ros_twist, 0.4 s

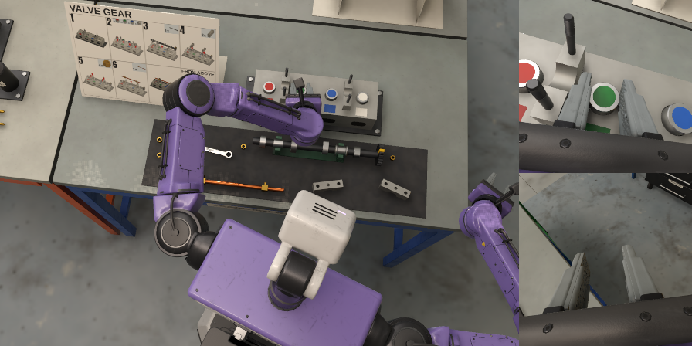R 594 -384 115, 79 -21 -57, -26 -97 0, 39. L 617 211 101, 73 38 -57, 46 -89 0, 33. Base. Camera -54 6 1448, 28 14 -95, 45 -89 0

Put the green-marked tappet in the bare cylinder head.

right_twist: {linear: {x: 0.000, y: 0.000, z: 0.000}, angular: {x: 0.00, y: 0.00, z: 0.00}}
right_gripper: {position: 0.039}
left_twist: {linear: {x: 0.001, y: -0.001, z: 0.001}, angular: {x: 0.00, y: 0.00, z: 0.00}}
left_gripper: {position: 0.043}
cmd_vel: {linear: {x: 0.000, y: 0.000}, angular: {z: 0.000}}
